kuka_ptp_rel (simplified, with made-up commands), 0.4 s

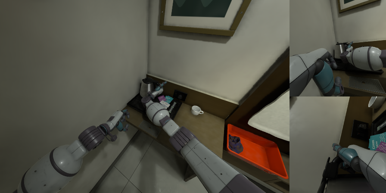R joints 65 0 -45 43 105 64 35, 1003 -93 936, 95 8 31, 13 -98 -16, 0, tips 85 117 98, 32 47 74, 7 53 68. L joints 15 44 -21 135 14 -45 57, 554 127 910, 33 -47 -82, -93 0 -37, 20, tips 24 -30 133, 25 -87 135, 9 -54 93. Torso joints 498. Base. Head 2 42. Camera 186 3 1472, 74 3 -67, 4 -100 0

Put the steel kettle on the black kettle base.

R: PTP_REL {A1 -0.20, A2 0.44, A3 -0.28, A4 0.65, A5 -1.10, A6 0.59, A7 1.01}
R: SET_index({index_x -0.3, index_y 17.1, index_z 40.3})
R: SET_middle({middle_x -0.3, middle_y 7.2, middle_z 46.8})
L: PTP_REL {A1 -0.06, A2 0.00, A3 0.06, A4 0.20, A5 -0.10, A6 -0.09, A7 0.03}
L: GRIP(19.6)
